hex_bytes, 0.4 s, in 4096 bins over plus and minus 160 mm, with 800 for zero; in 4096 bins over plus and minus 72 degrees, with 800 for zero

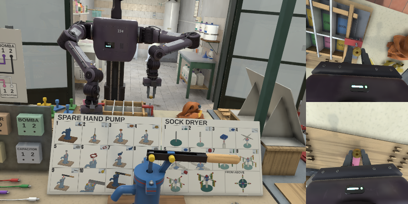R -284 609 1223, 0 100 0, -94 0 -34, 26. L 28 505 1511, 0 100 0, 97 0 23, 25. Base. Camera 664, 3 34 94, 100 -8 0

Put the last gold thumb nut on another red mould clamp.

66779E4DC8008065F1FD3800800800800800800FFB800800800
